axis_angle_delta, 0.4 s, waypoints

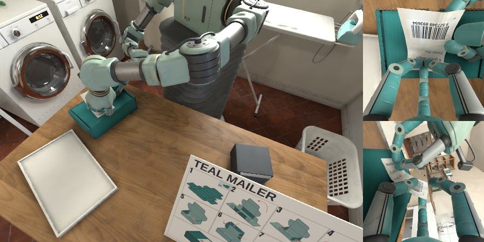R 567 -30 947, 97 26 0, 18 -68 71, 28, tips 0 -20 146, 17 10 146, -23 11 146. L 601 31 908, 5 -35 -94, -79 -59 17, 4, tips 0 11 147, 9 -5 147, -7 -3 145. Base. Camera 693 550 1466, -42 -41 -81, -74 67 5

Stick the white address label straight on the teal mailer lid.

right position: -4.6 -4.3 2.9; rotation: 0.99 0.15 -0.01 15.4; gripper: 2.7; thumb: 0.0 0.0 0.0; index: 0.0 0.0 0.0; middle: 0.5 0.5 0.1
left position: 0.0 0.1 -0.5; rotation: 0.45 0.09 0.89 0.6; gripper: 1.7; thumb: 0.0 0.0 0.0; index: 0.0 0.0 0.0; middle: -1.6 -1.2 0.7
base: 0.0 0.0 0.0
